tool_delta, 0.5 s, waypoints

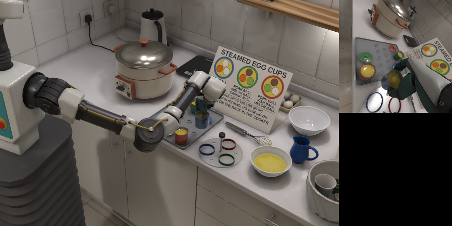R 137 1098 1484, 0 100 0, -15 0 99, 52, tips 15 13 124, 24 79 126, 6 80 125, -10 43 56, -22 42 51. Base. Camera 1236, 0 59 81, 100 0 0

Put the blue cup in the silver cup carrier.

R487438527500500479485t501523496i499489498m499488497r500499500l501499501 B500500500
